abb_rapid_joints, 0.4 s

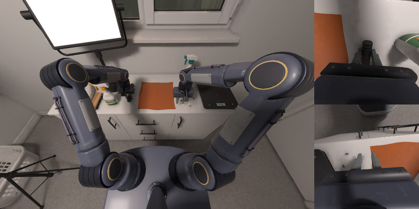R joints -13 29 -1 104 -24 54 27, 448 -152 93, 0 0 -100, 0 100 0, 28. L joints 0 44 0 86 -26 52 16, 536 212 24, 0 0 -100, 1 100 0, 28. Torso joints 461. Base. Head 0 56. Camera 45 0 663, 56 0 -83, 0 -100 0
T_ROB_R: MoveAbsJ [-13.1,29.3,-1.3,103.6,-23.8,53.8,27.1], vmax, fine, tool0;
T_ROB_R: g_MoveTo 27.9;
T_ROB_L: MoveAbsJ [-0.3,44.4,-0.1,86.3,-25.6,52.1,15.9], vmax, fine, tool0;
T_ROB_L: g_MoveTo 28.5;
Set_torso [461.2];
Set_base [0.0,0.0,0.0];
Set_head [0.0,56.1];

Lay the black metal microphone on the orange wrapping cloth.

T_ROB_L: MoveAbsJ [-3.9,44.9,6.3,85.1,-29.1,56.9,0.1], vmax, fine, tool0;
T_ROB_L: g_MoveTo 0.2;
Set_base [0.0,0.1,0.0];
Set_head [0.2,55.9];
